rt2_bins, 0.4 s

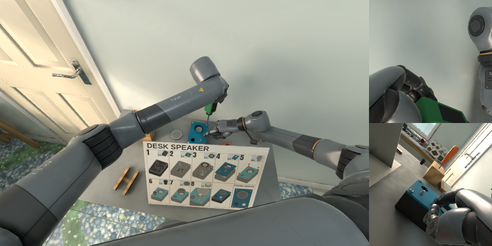R 492 -255 39, 11 27 -96, 35 89 29, 0, tips 35 78 94, 30 110 121, 6 40 64, -13 37 60. L 567 -233 244, 17 9 -98, -47 88 0, 35, tips 10 -19 123, 26 -70 124, 6 -71 124, -14 -43 57. Base. Head -11 54. Camera 119 -14 734, 57 -12 -81, -20 -98 0

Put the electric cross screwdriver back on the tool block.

0 128 128 128 128 128 128 255 128 128 128 128 128 128 128 128 128 128 128 128 128 129 128 129 129 133 201 131 127 128 128 128 128 128 128 128 128 128 128 128 128 128 128 128
